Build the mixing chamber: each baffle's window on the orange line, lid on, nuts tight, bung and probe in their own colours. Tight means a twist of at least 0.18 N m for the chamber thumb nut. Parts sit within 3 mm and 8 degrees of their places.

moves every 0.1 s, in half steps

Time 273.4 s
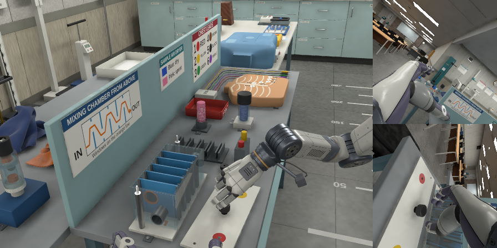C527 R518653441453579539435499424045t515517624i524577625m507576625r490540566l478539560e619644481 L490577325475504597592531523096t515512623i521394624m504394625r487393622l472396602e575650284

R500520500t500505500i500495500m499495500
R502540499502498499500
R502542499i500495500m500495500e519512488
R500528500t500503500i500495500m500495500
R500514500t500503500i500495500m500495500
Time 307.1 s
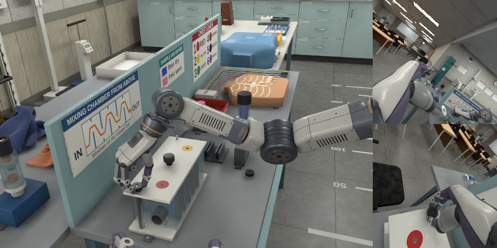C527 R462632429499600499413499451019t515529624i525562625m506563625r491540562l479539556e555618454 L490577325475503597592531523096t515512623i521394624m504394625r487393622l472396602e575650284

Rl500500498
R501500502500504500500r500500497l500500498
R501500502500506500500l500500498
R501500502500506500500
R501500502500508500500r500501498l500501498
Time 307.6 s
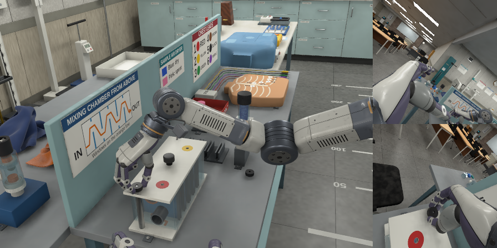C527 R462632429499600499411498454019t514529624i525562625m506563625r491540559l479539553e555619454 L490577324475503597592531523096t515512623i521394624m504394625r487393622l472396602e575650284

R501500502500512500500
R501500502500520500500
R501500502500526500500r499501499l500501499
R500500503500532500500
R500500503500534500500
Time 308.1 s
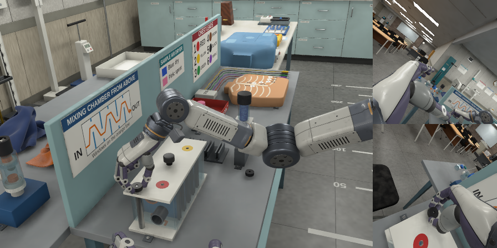C527 R462632429498600499404498473019t511529624i525561625m506564626r490542557l478541551e556621453 L490577324475503597592531523096t515512623i521394624m504394625r487393622l472396602e575650284

R500500503500536500500t509526490m500485493r500501499l500501500
R501500504500532500500
R501500504500524500500
R499500506502518499500t512527490m498483492r500501500
R499500506502514499500
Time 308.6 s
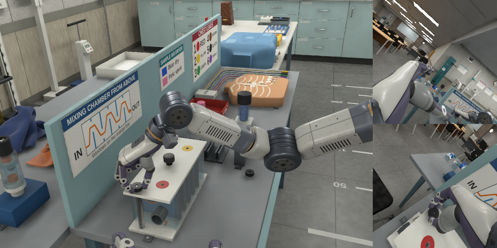C527 R462632428498600500400498493018t513529624i525559625m507565626r490543556l478542551e556623451 L490577324475503597592531523096t515512623i521394624m504394625r487393622l472396602e575650284

R500500507500514500500
R500500507500514500500
R499500508500512500500t510527490i497488496m498482492
hold
R501500502500500500500
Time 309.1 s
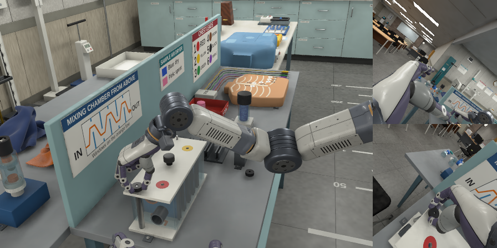C527 R462632428498600499400498499018t513529624i525559625m506565626r490543556l478542551e556623450 L490577324475503597592531523096t515512623i521394624m504394625r487393622l472396602e575650284

R501500502500498500500
Rt511527490
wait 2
Rt508521493i498492497m499486494
R501498504t503507498i499497499m500495498
Rt500499500i500501500m500501500
R501492504t500497500i500503500m500503500
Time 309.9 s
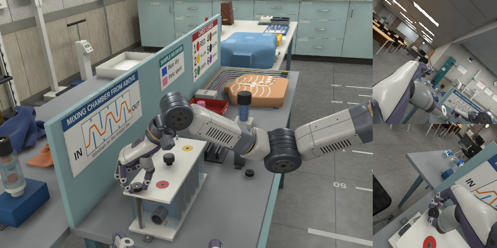C527 R462631428498600499400498498020t513528624i525560625m507567626r490543556l478542551e556623450 L490577324475503597592531523096t515512623i521394624m504394625r487393622l472396602e575650284

R502470503t500495500i500505500m500504500
R509446508t501488500i501516499m500511499r500499502l501498502
R534442525500498500500t501492500i500516499m500508499r500498506l500499503
R562456543500494500500i499510500m500504500r500499505l501498505
R583482561500488500500i498501500m500499500l500499503
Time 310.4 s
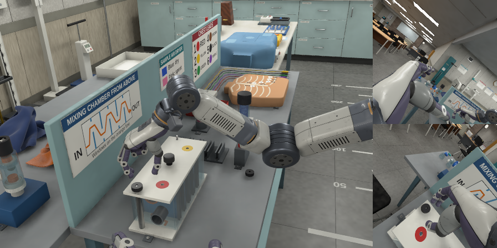C527 R468621433498600499400498497044t514518624i525577625m507577625r490541561l478540554e557622455 L490577324475503597592531523096t515512623i521394624m504394625r487393622l472396602e575650284

R590502567499484498500r500500502
R593514568500482497500t501500501r500500502l500500502
R593514568500482497500r500500502
R594514565502482499500r500500502
R594512565500482497500l500500502
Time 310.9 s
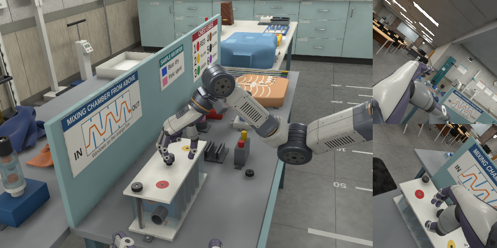C527 R491623449498600499402498482043t515518625i523575625m506576625r490541564l478540558e574630471 L490577325475503597592531523096t515512623i521394624m504394625r487393622l472396602e575650284

R595514567500482497500r500499501
R593514568499482498500r500499501l501500501
R593514568499482498500r500499501l501500501
R592514566500484497500e600496560
R592514566502484499500e606490558
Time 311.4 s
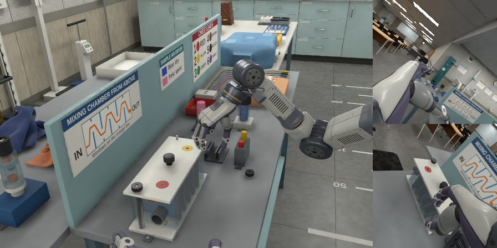C527 R515627466499600500405499468042t515518625i523575625m506576625r490540566l479539560e596634484 L490577325475503597592531523096t515512623i521394624m504394625r487393622l472396602e575650284

R592516566502482499500e600496540
R588526564499482498500
R584540562499484498500
R576560555500486497500
R565578546500488497500
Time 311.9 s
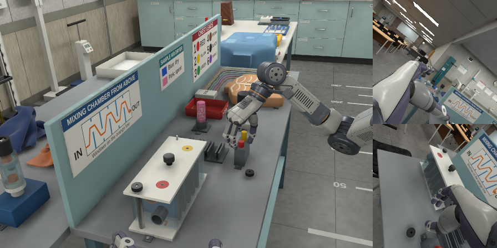C527 R537635482499600500411499454042t515518625i523575625m506576625r490540566l479539560e621636489 L490577325475503597592531523096t515512623i521394624m504394625r487393622l472396602e575650284

R547594532
R528600521502496499500
R513588510
R505564504e518522471
R503536500
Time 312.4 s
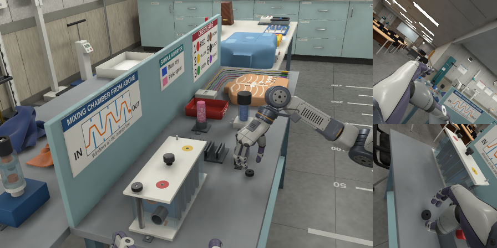C527 R544656487500600500413500451042t515518625i523575625m506576625r490540566l479539560e633643481 L490577325475504597592531523096t515512623i521394624m504394625r487393622l472396602e575650284

hold
hold
hold
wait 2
R497498500
hold
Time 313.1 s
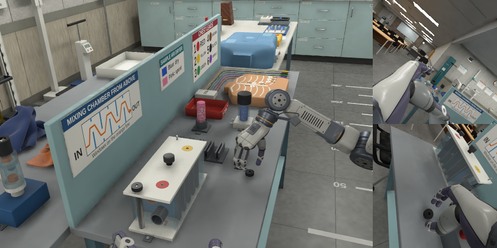C527 R544658487500600500413500451042t515518625i523575625m506576625r490540566l479539560e633644480 L490577325475503597592531523096t515512623i521394624m504394625r487393622l472396602e575650284

hold
hold
R498518501498500501500t500506500i500496501m500495500
R497534502
R496536501t500505500i500496500m500495500
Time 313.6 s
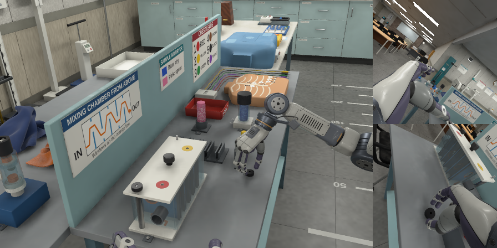C527 R543661487500600500413500451035t515522625i523573626m506572625r490540566l479539560e633645479 L490577325475503597592531523096t515512623i521394624m504394625r487393622l472396602e575650284

R496524501t500505500i500494500m500495500
R498512501t500505500i500494500m500495500
Rt500505500i500495500m500495500
Rt500505500i500494500m500495500
Rt499500500i500498500m500495500
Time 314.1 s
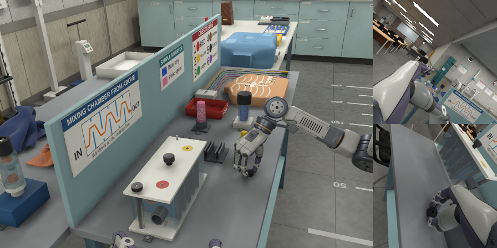C527 R543664487500600500413500451023t515527625i524565626m507565626r490540566l479539560e634646478 L490577325475503597592531523096t515512623i521394624m504394625r487393622l472396602e575650284

Rt500507498i500496499m500498499l500500499
R500502500t501515495i499494497m500496497r500500497l500500497
Rt502521493i499492497m499493496
Rt502519494r500500497l501500497
Ri498490498m499491497r500500497l501501498
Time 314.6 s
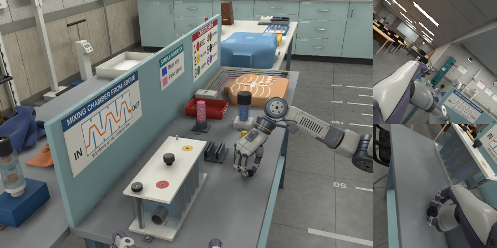C527 R543664487500600500413500451020t515530624i524565625m506565625r490540562l479540556e634646478 L490577325475503597592531523096t515512623i521394624m504394625r487393622l472396602e575650284

R500484500t502517495i498490497m500491497r500500497l501501498
R500458500r500500497l500500498
R493426500
R486400501m500492497r500501497l500500498
R470392503
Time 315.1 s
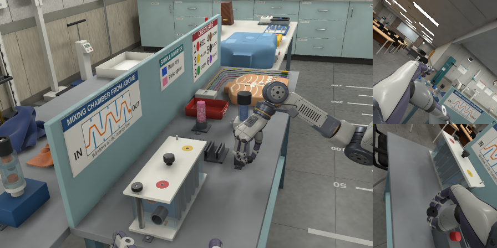C527 R541648488500600500413500451020t515530624i524564625m506564625r490540558l479540553e630642483 L490577325475503597592531523096t515512623i521394624m504394625r487393622l472396602e575650284

R452396506
R432408509500504500500r499501499l500501498e416452541
R414422509500514500500
R402442509498524501500
R391458511498534501500r500501499
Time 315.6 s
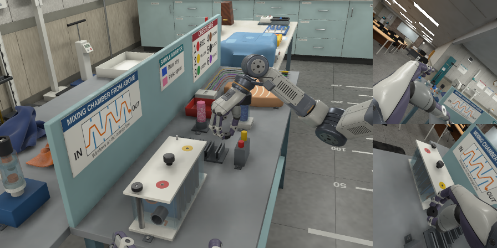C527 R521629490500600499408500461020t515530624i524564625m506564625r490542557l478541551e609629493 L490577325475503597592531523096t515512623i521394624m504394625r487393622l472396602e575650284

R387472512501538502500
R384480512501540502500
R383484510501538502500
R383484510501538502500
R402494509501532502500
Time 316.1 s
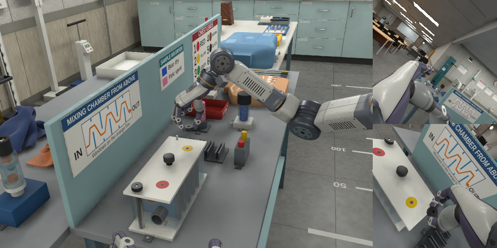C527 R493623493500600500400500493020t515530624i524564625m506564625r490542556l478541551e586621489 L490577325475504597592531523096t515512623i521394624m504394625r487393622l472396602e575650284

R429514506501522502500
R461524502501510502500
hold
hold
R500502500
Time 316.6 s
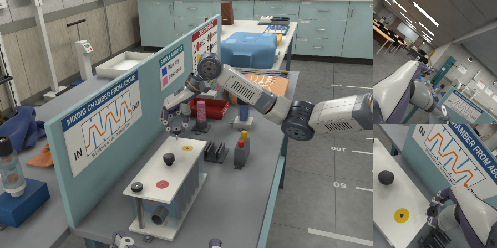C527 R486626493500600500400500500020t515530624i524564625m506564625r490542556l478541551e579619485 L490577325475503597592531523096t515512623i521394624m504394625r487393622l472396602e575650284

hold
hold
R500506500498502501500
R502510499
R502512499
R500512497
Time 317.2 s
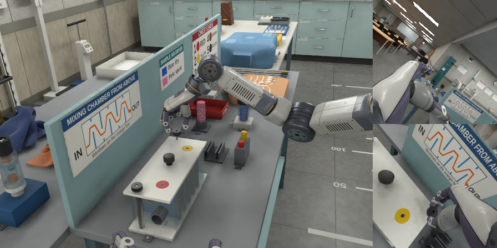C527 R486628493499600500400499501020t515530624i524564625m506564625r490542556l478541551e580620485 L490577325475503597592531523096t515512623i521394624m504394625r487393622l472396602e575650284

R499512498
R500512500
R500512500
R500510500
R500508500
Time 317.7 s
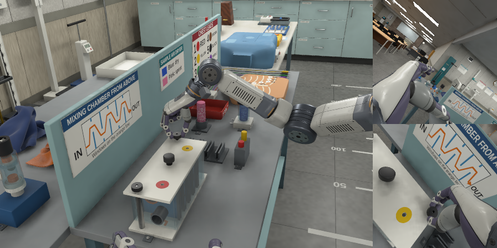C527 R486630493499600500400499501020t515529624i524564625m506564625r490542556l478541551e581622485 L490577325475503597592531523096t515512623i521394624m504394625r487393622l472396602e575650284

hold
hold
Ri499491498r500501500l500501500
R494502499t501508498i499496499m500496499
R490500500t500499500i500501500m500501500r500499500l500499500
R487500500t500498500i500503500m500503500r500499500l500499500
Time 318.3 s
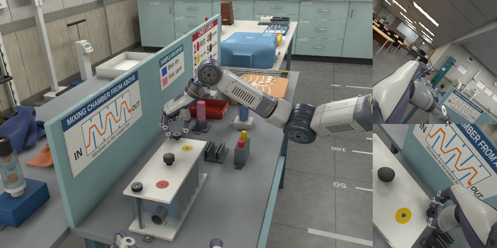C527 R485630493499600500400499501024t515526625i523564625m506564625r490542556l478541551e580621485 L490577325475503597592531523096t515512623i521394624m504394625r487393622l472396602e575650284

R487502500t500498500i500505500m500505500
R483502500t500492499i500511500m500511500r500499502l501500501
R482502499t500493499r500499504l501499503
R479502488t500495499l501498506
R476502478r500499506
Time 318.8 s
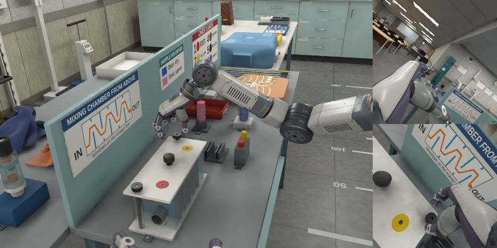C527 R481631492499600500400499501050t513511624i524576625m506575625r490541560l479539555e577620483 L490577325475503597592531523096t515512623i521394624m504394625r487393622l472396602e575650284

R472500479t502503499
R468500487t503508500r500500504l500500503
R467500502t502512500r500500502l500500502
R469500516t499514500r500500502
R482500529t496513499l500500501
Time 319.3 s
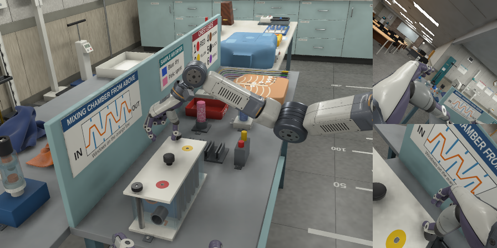C527 R474631491499600499400499501044t521517624i524576625m506576625r490540566l478539559e572618480 L490577324475503597592531523096t515512623i521394624m504394625r487393622l472396602e575650284

R495502536t494509499
R510500537t493505500
R522502529t494499500
R530502513t496496501
R530502497t498494501
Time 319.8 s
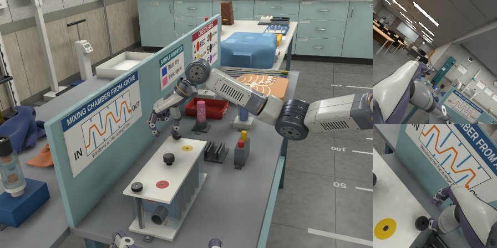C527 R478631497499600500400499501036t511525623i524576625m506576625r490540566l478539559e574617482 L490577325475504597592531523096t515512623i521394624m504394625r487393622l472396602e575650285

R527500482t500492501
R518500471t502491501
R505500464t506491501
R491500462t510494502
R477500470t512499501
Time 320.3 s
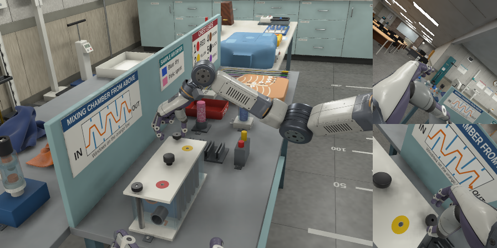C527 R480631491499600500400499501053t510508624i524576625m506576625r490540566l478539559e577620483 L490577325475503597592531523096t515512623i521394624m504394625r487393622l472396602e575650285

R467500482500500500500t512505501
R464500499t508510500
R469500516t503513500
R480500527t499512499
R494500535t496510499
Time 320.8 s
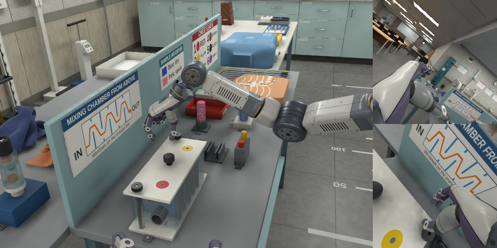C527 R474631492499600500400499501041t524520624i524576625m506576625r490540566l478539559e571617480 L490577324475503597592531523096t515512623i521394624m504394625r487393622l472396602e575650284

R508500534t494505500
R522500529t492500500
R529502516t491495501
R534502502t491490501
R529504486t494486502
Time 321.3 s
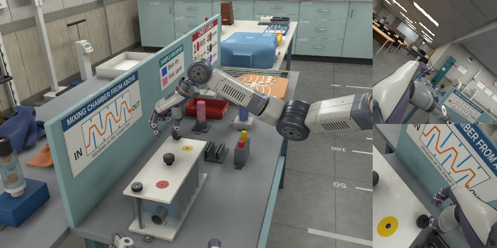C527 R479631497499600500400499501032t511529622i524576625m506576625r490540566l478539559e575617483 L490577325475504597592531523096t515512623i521394624m504394625r487393622l472396602e575650284

R521504472t499483502
R506502465t504484502
R491500464t509489501
R476500471t511496501
R470500483t511503501
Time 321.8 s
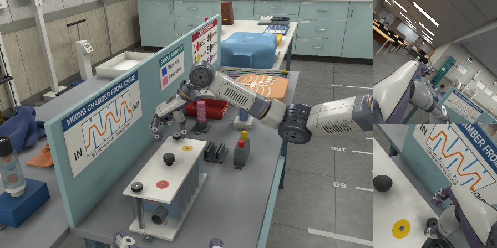C527 R479631490499600500400499501058t513503624i524576625m506576625r490540566l478539559e575620482 L490577325475503597592531523096t515512623i521394624m504394625r487393622l472396602e575650285

R467500500t508509501
R471500514t504513500
R480500527t499515500
R492500536t496514499
R508502537t491512499
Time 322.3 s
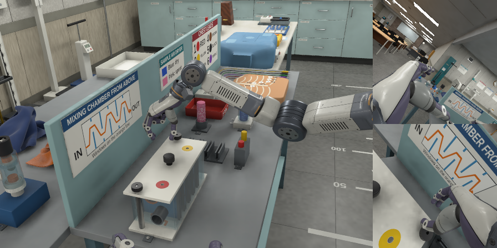C527 R474631494499600500400499501040t526521624i524576625m506576625r490540566l478539559e571616480 L490577324475503597592531523096t515512623i521394624m504394625r487393622l472396602e575650284

R517502532t488505499
R517502520t489498500
Rt491493501
Rt494490501
R500500500t497492501
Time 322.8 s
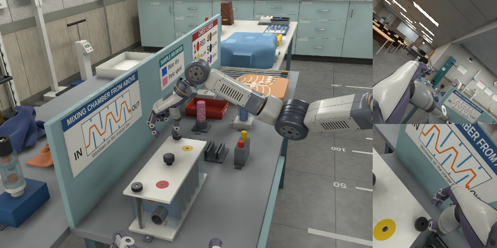C527 R476631497499600500400499501040t511521623i524576625m506576625r490540566l478539559e573617482 L490577325475503597592531523096t515512623i521394624m504394625r487393622l472396602e575650285

Rt500493501
R507500500t501494501
R519500496t503496501
R525500486
R520500477t505498500
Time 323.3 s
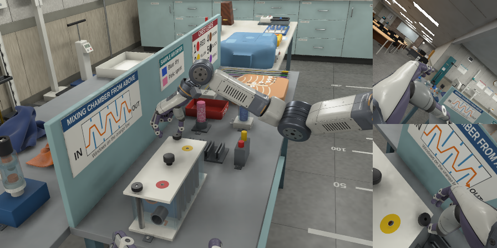C527 R479631497499600500400499501046t510516624i524576625m506576625r490540566l478539559e576618483 L490577325475504597592531523096t515512623i521394624m504394625r487393622l472396602e575650284

R509500468t506499500
R496500465t507501500
R483500468t508504500
R472500476t509508500
R467500492t506511500
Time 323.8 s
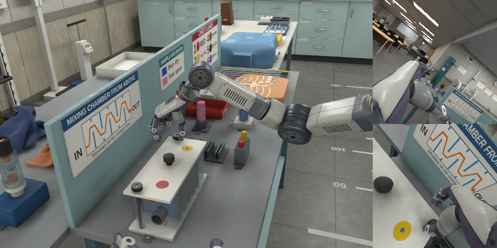C527 R479631490499600500400499501052t517509624i524576625m506576625r490540566l478539559e575620481 L490577325475503597592531523096t515512623i521394624m504394625r487393622l472396602e575650284

R467500510t502512500
R475500524t499509499
R488500531t496505499
R502500533t494502500
R517500530t493498500
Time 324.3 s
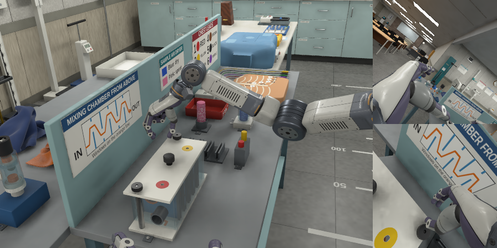C527 R474631495499600500400499501036t518525623i524576625m506576625r490540566l478539559e571616481 L490577324475503597592531523096t515512623i521394624m504394625r487393622l472396602e575650284

R527502520t494495501
R532504506t495492501
R531504492t497489502
R525504476t501488502
R513502468t503489501
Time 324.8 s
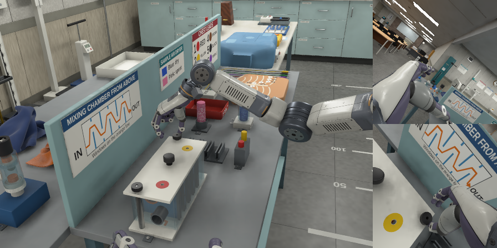C527 R481631495499600500400499501044t508517624i524576625m506576625r490540566l478539559e577619483 L490577325475504597592531523096t515512623i521394624m504394625r487393622l472396602e575650285

R497502462t506493500
R482502466t509498500
R472500476t510503501
R468500491t508509501
R468500507t504513500
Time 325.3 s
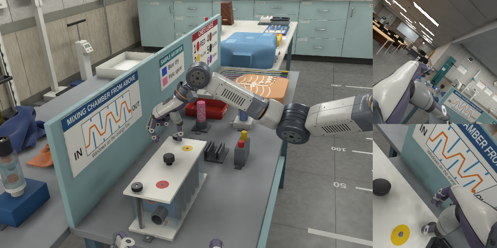C527 R476631490499600500400499501054t520507625i524576625m506576625r490540566l478539559e574619481 L490577324475503597592531523096t515512623i521394624m504394625r487393622l472396602e575650284

R476500521t500514500
R488500531t496511499
R502500536t493509499
R515500534t491504499
R520502523t491498500
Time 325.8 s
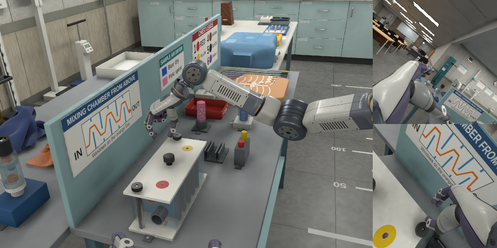C527 R475631496499600500400499501035t520526623i524576625m506576625r490540566l478539559e572616481 L490577324475503597592531523096t515512623i521394624m504394625r487393622l472396602e575650284

Rt492494501
Rt495491501
Rt498492501
Rt500493501
R503500500t501493501
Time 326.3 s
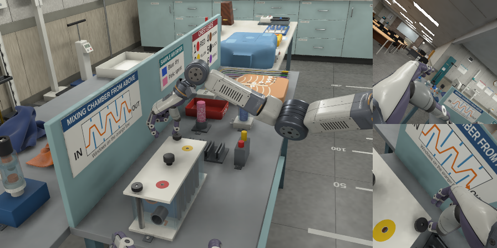C527 R476631497499600500400499501041t511520624i524576625m506576625r490540566l478539559e573617482 L490577325475503597592531523096t515512623i521394624m504394625r487393622l472396602e575650284

R515500496t502494500
R524500492t503495500
R524500482t504497500
R517500472t506497501
R504500465t507499501
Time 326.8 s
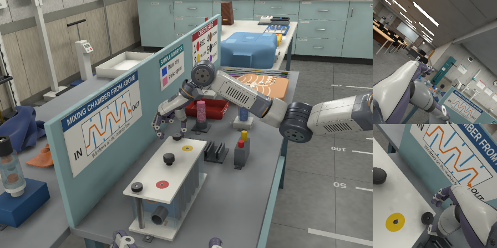C527 R481632495499600500400499501048t510513624i524576625m506576625r490540566l478539559e577620483 L490577325475504597592531523096t515512623i521394624m504394625r487393622l472396602e575650285

R491500464t508502501
R477500472t509505500
R468500484t508509500
R464500499t505512499
R469498516t500511499
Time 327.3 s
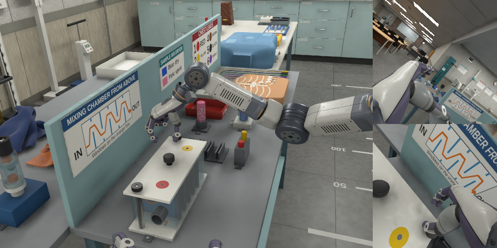C527 R475632490499600500400499501045t522516624i524576625m506576625r490540566l478539559e573619480 L490577324475503597592531523096t515512623i521394624m504394625r487393622l472396602e575650284

R474500532t497507499
R487500542t495503500
R527500540t495500500
R568500524500498500500t497497500
R572500493500484500500
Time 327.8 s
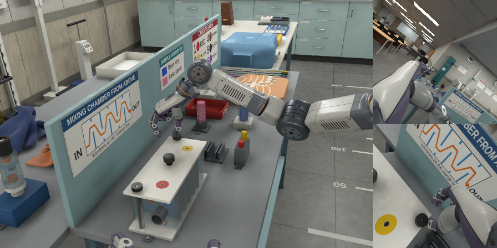C527 R481632498499600500400499500038t514523623i524576625m506576625r490540566l478539559e575617483 L489577325475504597592531523096t515512623i521394624m504394625r487393622l472396602e575650284

R552498466500466500500t500490501
R523498468500438500500t500496501
R505500486502414499500
R497502500502402499500
R498500501500402500500
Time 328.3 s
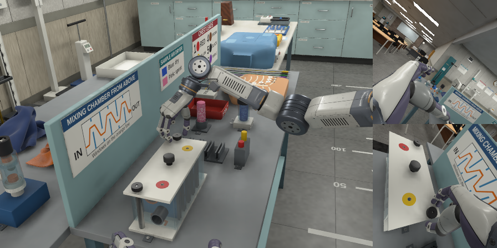C527 R485632493500600501420500440044t515517624i524576625m506576625r490540566l478539559e575614485 L490577325475504597592531523096t515512623i521394624m504394625r487393622l472396602e575650284

R500498500500412500500
R499498498500424500500
R499500498500434500500
R500500500500458500500
hold
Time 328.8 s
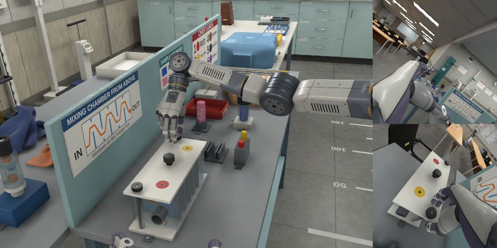C527 R485631493499600500463499407044t515517625i524576625m506576625r490540566l478539559e561595479 L490577324475503597592531523096t515512623i521394624m504394625r487393622l472396602e575650284

hold
R501502502500500500500
hold
hold
R500502497t500506500i500496500m500496500
